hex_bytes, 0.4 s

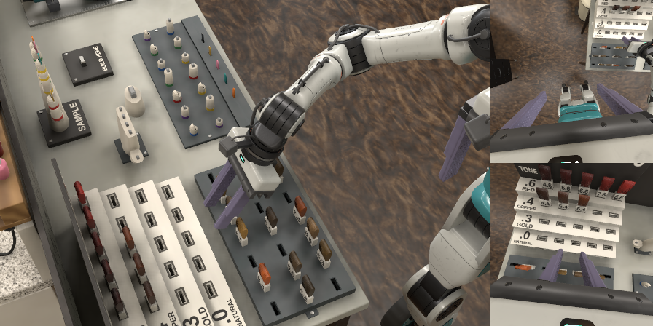R -41 1090 677, -44 88 -18, -39 -1 92, 43. L 305 693 437, 0 100 0, -56 0 83, 128. Camera 1991, 1 81 59, 100 -1 0

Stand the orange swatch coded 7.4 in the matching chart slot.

4357876138077BE804AA5800800800800800800000
